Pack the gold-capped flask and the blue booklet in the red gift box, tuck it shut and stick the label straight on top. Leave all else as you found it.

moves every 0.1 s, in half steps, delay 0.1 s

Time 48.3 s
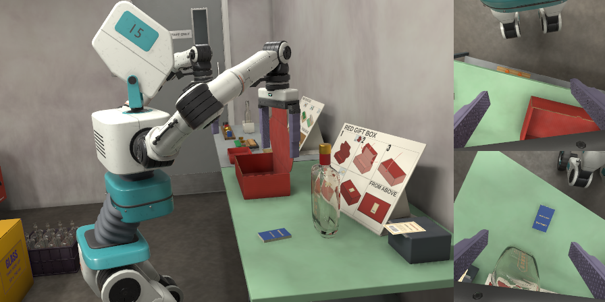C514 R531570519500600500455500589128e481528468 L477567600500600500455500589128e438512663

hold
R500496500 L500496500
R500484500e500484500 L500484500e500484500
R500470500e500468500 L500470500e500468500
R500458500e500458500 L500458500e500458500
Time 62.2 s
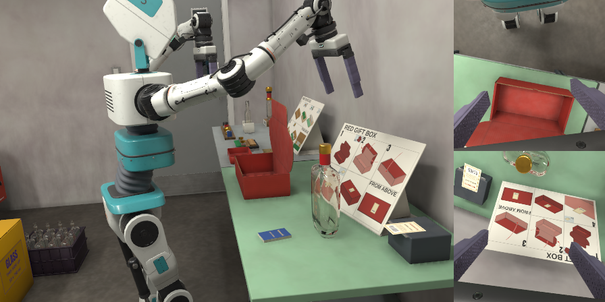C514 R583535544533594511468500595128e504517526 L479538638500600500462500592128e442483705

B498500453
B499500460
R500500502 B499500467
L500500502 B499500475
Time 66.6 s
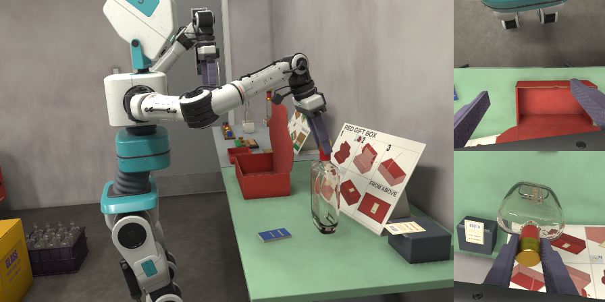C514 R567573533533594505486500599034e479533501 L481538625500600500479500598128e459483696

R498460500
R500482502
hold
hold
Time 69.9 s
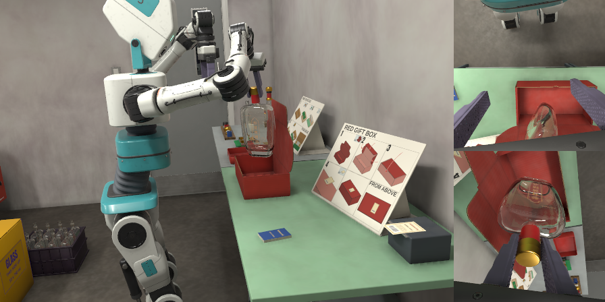C514 R524542634519585550406500535034e500521533 L481538625500600500479500598128e459483696

R490494614511472496500e520502578
R492498613511472496500e516506578
R495502605510472498500e510508577
R499506594510474498500e507516572
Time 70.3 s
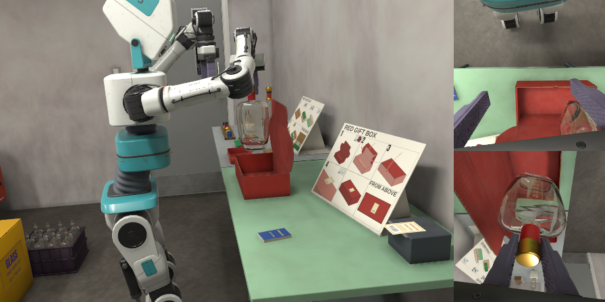C514 R521542659508581558401500514034e505522551 L480538625500600500479500598128e459482696

R501506575510478498500e503512560
R501504561508484499500
R500504545506488499500
R502502534506490499500
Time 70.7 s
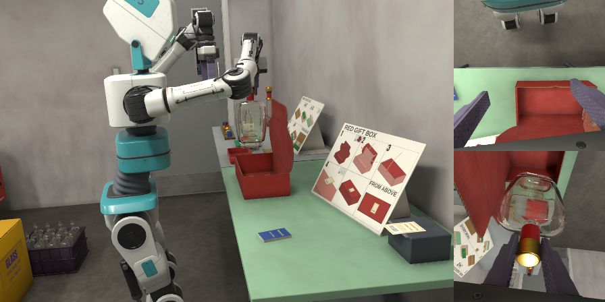C514 R521544675499578562400500498034e506524566 L481538625500600500479500598128e458483695

R502502522506492501500
R500500512
R499496506
hold
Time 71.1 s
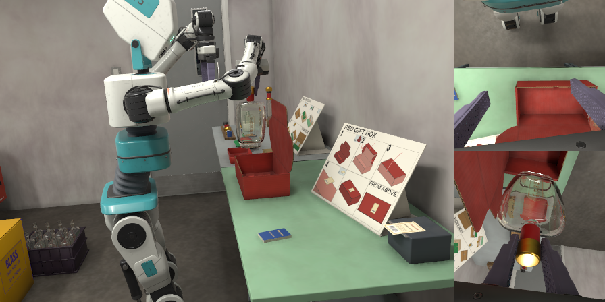C514 R522546680496577563400500493034e505525572 L481538625500600500479500598128e458483695

R498494498504500499500
hold
hold
hold
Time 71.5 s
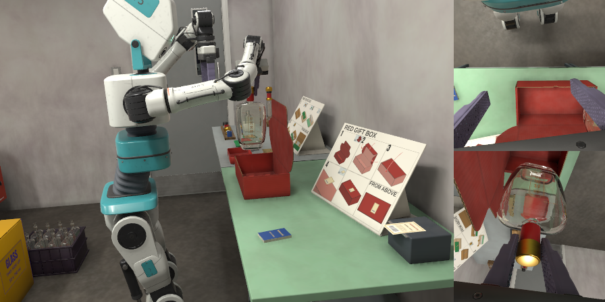C514 R522546680496577564400500493034e506526571 L481538625500600500479500598128e458483695

hold
R503528504500498500500
R507560507
R510576508498500500500
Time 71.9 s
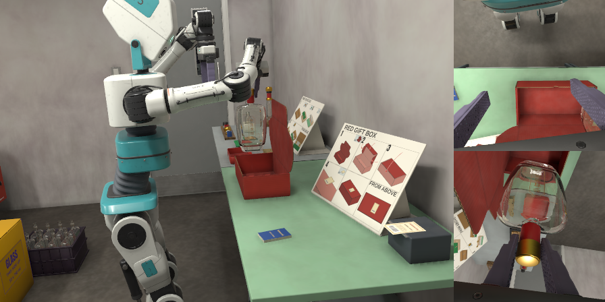C514 R522550681496577564400500492034e506527571 L480538625500600500479500598128e458483695

R510568508498500500500
R506562509e501528506
R502558510e499524504 Le500500500
R502550512502500502500e500524502
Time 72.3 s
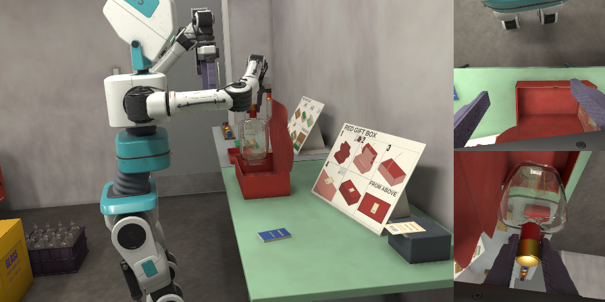C514 R524566683496578563400500492034e506535572 L481538625500600500479500598128e458483695

R502542510504500501500 Le502494502
R500534502
R502524487504500499500
R502516453
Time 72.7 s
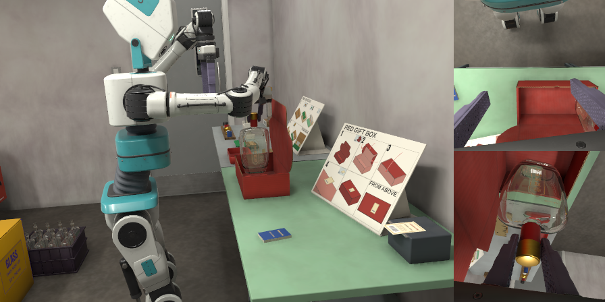C514 R524576684495577564400500492034e506540572 L480538625500600500479500598128e459482696

R506508420498500500500
R508516397486500501500
R509532391476500500500
R508546389467500498500
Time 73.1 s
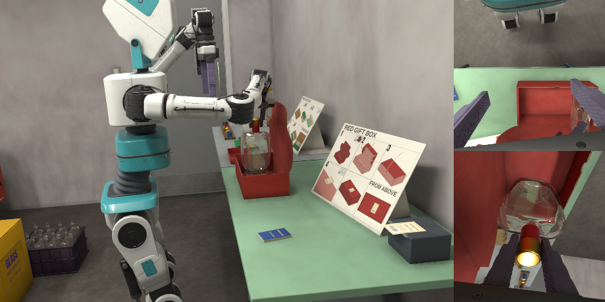C514 R526579667495579561400500492035e507543559 L480538625500600500479500598128e459483696

R508560389463500497500
R510574397463500497500
R509588407461502497500
R506598422461502497500
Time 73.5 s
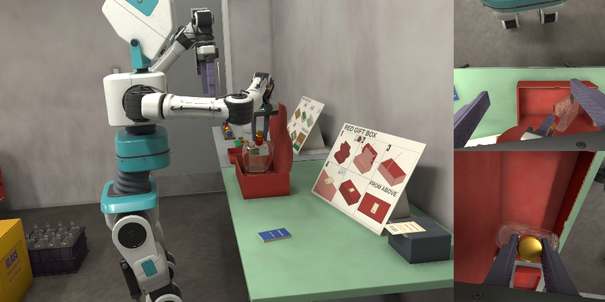C514 R528591644497592540400500492034e506542548 L480538624500600500479500598128e459483696

R502602433461500499500e503506516
R500608445460500501500
R500608455462498501500
R498598468470498501500
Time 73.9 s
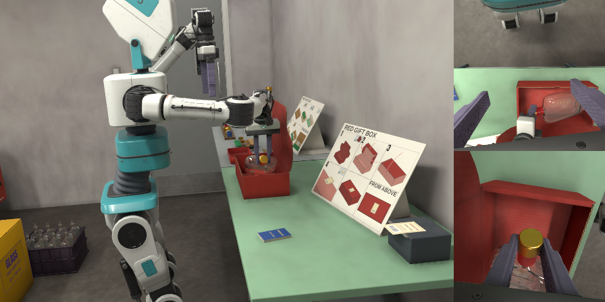C514 R529612631500599514400501493034e506544549 L480538625500600500479500598128e459483696

R500584478480498500500
R499570482486498501500
R498556488
R499540492
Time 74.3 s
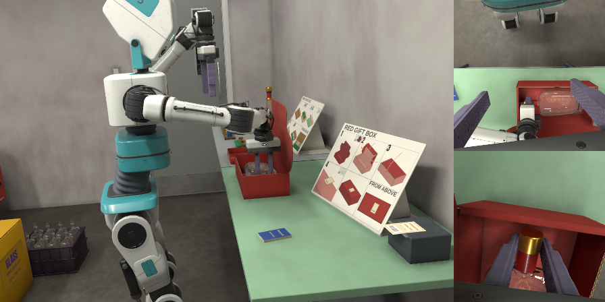C514 R529630627501600501400501492035e505551555 L480538625500600500479500598128e459483696

R497530494
R497516496
hold
hold
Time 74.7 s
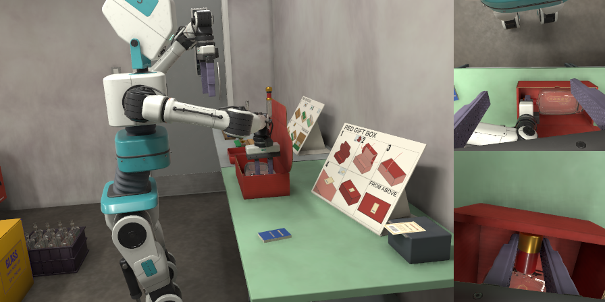C514 R529633626502600502400503492034e505554554 L480538625500600500479500598128e459483696

hold
R502500500502500500500
hold
hold
R500500500
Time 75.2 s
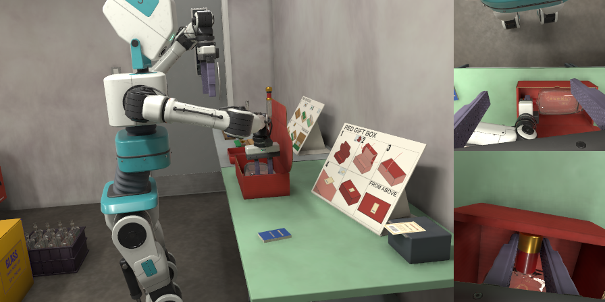C514 R529633626504600503400504491034e505554554 L480538625500600500479500598128e459483696

hold
R500498500502500500500
hold
hold
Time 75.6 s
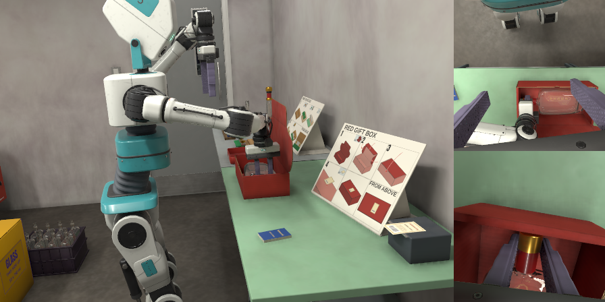C514 R529633626504600503400504492034e505554553 L480538625500600500479500598128e459483696

R500498500
R500500500500500502522
hold
hold
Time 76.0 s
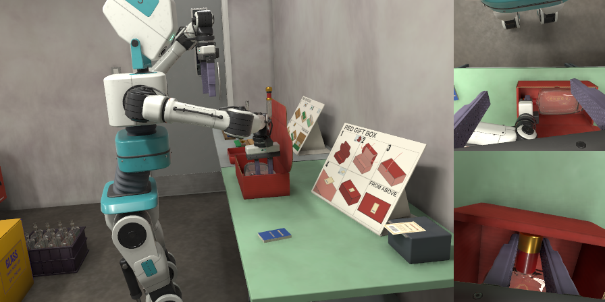C514 R530633626504600503400504491034e505554553 L480538625500600500479500598128e459483696

hold
hold
hold
R500494498496502503500
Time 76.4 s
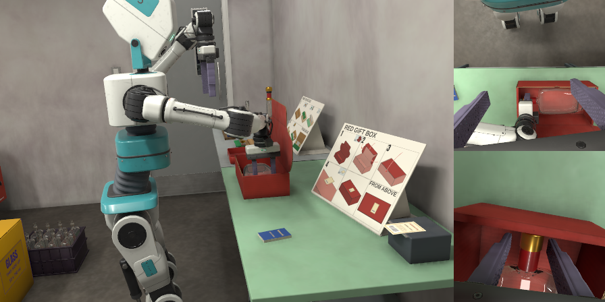C514 R530633626503600503400503491056e505554553 L480538625500600500479500598128e459483696

R498464498493502505500
R496430499497500505500
R494412489503498504500
R491412471505496503540
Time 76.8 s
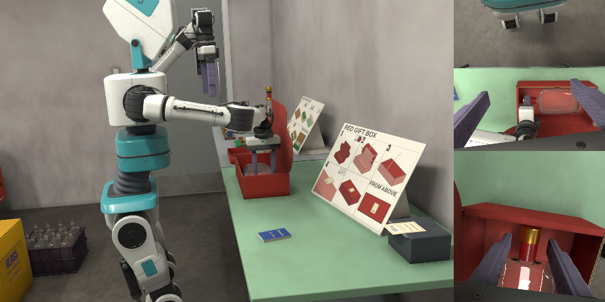C514 R529623626500600501400500492056e505550554 L480538625500600500479500598128e459483696

R486430444509492504540
R482454422516490507540e477482394
R483480408518490507540
R484498403518488507540
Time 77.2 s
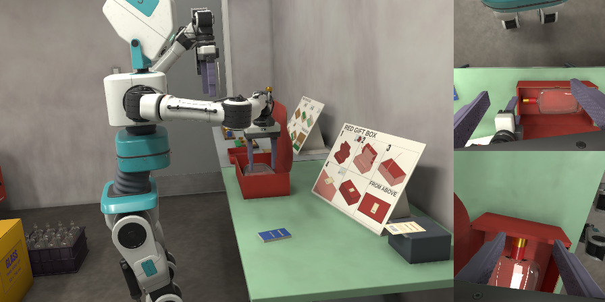C514 R526609612497599510401498486086e503544538 L480538625500600500479500598128e459483696

R488512403518490509522
R493514404518492509500
R497514403520494509500
R499512403520496507500
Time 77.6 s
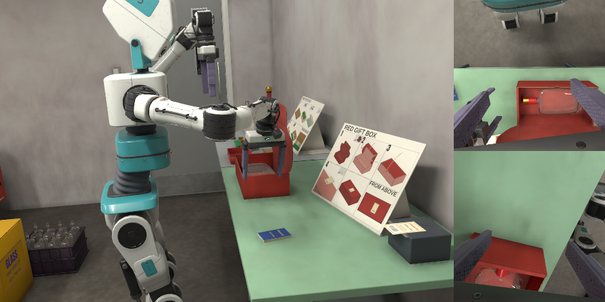C514 R524611591491597523402496478118e491546515 L480538625500600500479500598128e459483696

R502512402520496507500
R505514404520496507500
R505518406519498505500
R505520406519500503500
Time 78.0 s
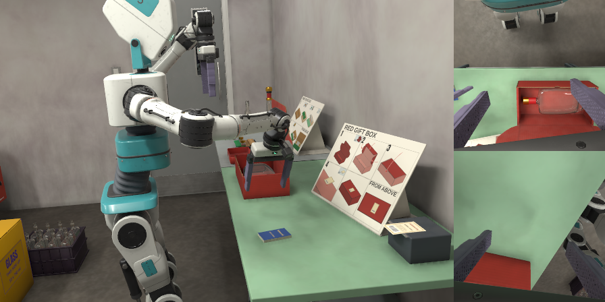C514 R525614570485591538403495475118e476546500 L480538625500600500479500598128e459483696

R505520404516500501500e460490473
R505520404516500501500e468490479
R505520406518498501500
R505522406518498501500
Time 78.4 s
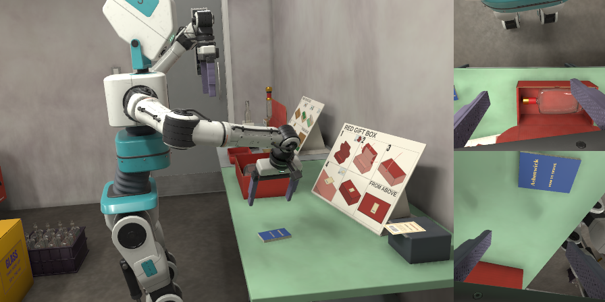C514 R526619548484585550403497474118e467545493 L480538625500600500479500598128e459483696

R505520414516500499500
R503516426512500500500
R500508457506500499500
hold
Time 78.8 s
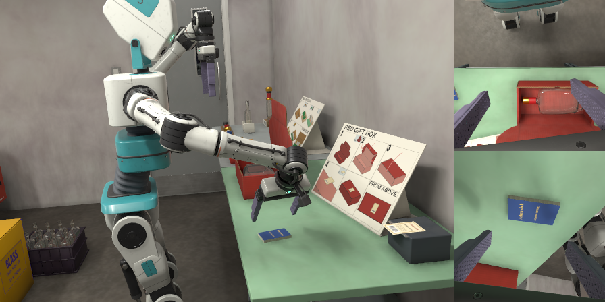C514 R527623531484579560403500474118e466547493 L480538625500600500479500598128e459483696

hold
hold
hold
hold
R502502500
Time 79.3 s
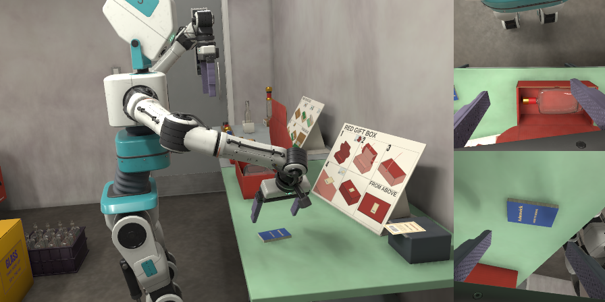C514 R527623531484579559403500474118e465547493 L480538625500600500479500598128e459483696

hold
hold
hold
R499526504500498500500
R499552508
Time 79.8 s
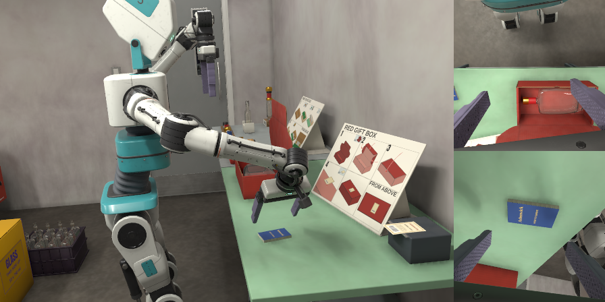C514 R527623531484579559403500474118e466547493 L480538625500600500479500598128e459483696

R500560510
R499552508
R499538506500500500500
R499526506
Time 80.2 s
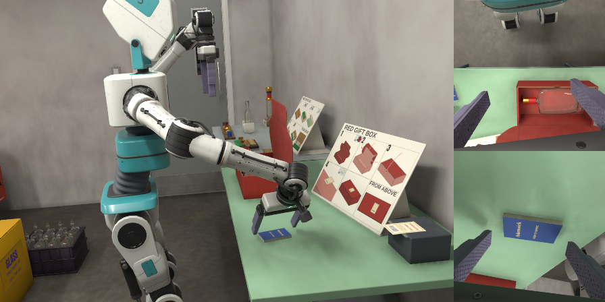C514 R527634533483579559404500473118e469552496 L480538625500600500479500598128e459483696

hold
R500504500
hold
hold
R500500500500500500463
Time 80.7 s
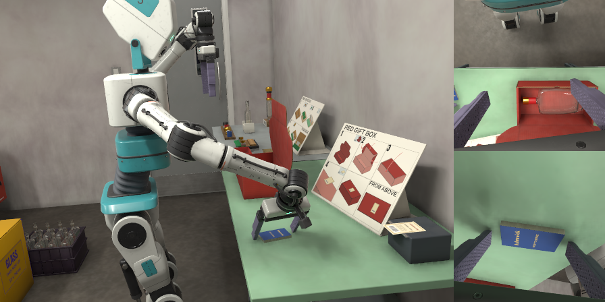C514 R526638533483579559404500473118e469553497 L480538625500600500479500598128e459483696

hold
hold
hold
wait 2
R500496500
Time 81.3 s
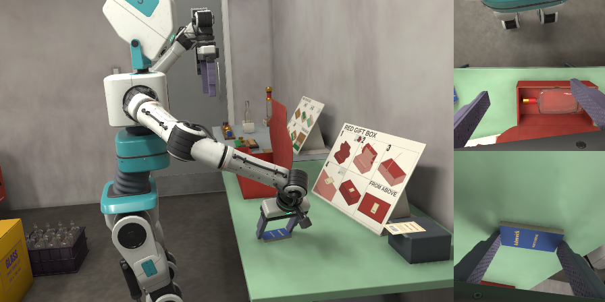C514 R526638533483579559404500473089e469553497 L480538625500600500479500598128e459483696

R500476500
R500454500
R500442500
R500444500e492470489
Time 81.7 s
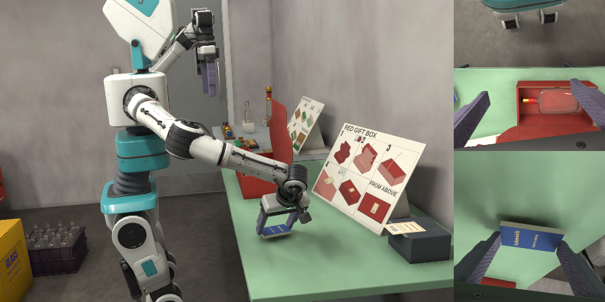C514 R526633533483579559404500473089e468551495 L480538625500600500479500598128e459483696

R500468500e495482495
R500490500
R498500500
hold
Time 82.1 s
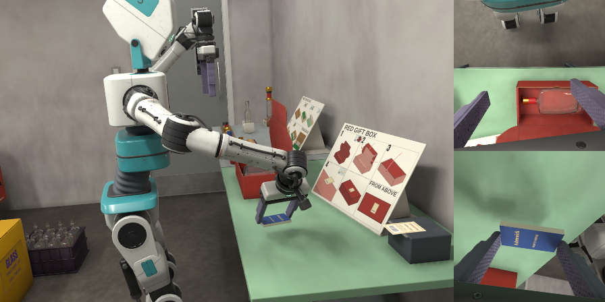C514 R526625533483579559404500473089e467548494 L480538625500600500479500598128e459483696

R499498508 L503498508500498500500
R500486545498506500500 L521494539500486500500
R499472584498512502500 L542488572500472500500
R500462602498512502500 L551486590498466500500
